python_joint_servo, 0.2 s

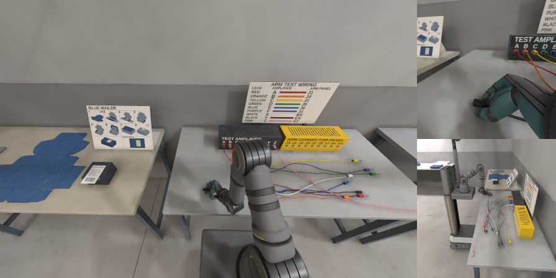R joints -13 50 1 137 -18 -61 55, 398 180 12, 11 70 -71, 99 -16 0, 13, tips 13 21 104, 13 57 106, 5 36 62. Torso joints 585. Base. Camera 22 161 760, 71 2 -70, 3 -100 0
arm.servo_j([-0.233, 0.866, 0.025, 2.391, -0.308, -1.071, 0.964])
arm.gripper.move(0.013)
arm.move_thumb(0.013, 0.021, 0.104)
arm.move_index(0.013, 0.057, 0.106)
arm.move_middle(0.005, 0.036, 0.062)
torso.move(0.585)
base.move(0.000, 0.000, 0.000)

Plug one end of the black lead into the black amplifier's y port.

arm.servo_j([-0.234, 0.868, 0.026, 2.390, -0.306, -1.071, 0.963])
arm.gripper.move(0.012)
arm.move_thumb(0.013, 0.023, 0.104)
arm.move_index(0.013, 0.055, 0.106)
arm.move_middle(0.005, 0.036, 0.061)
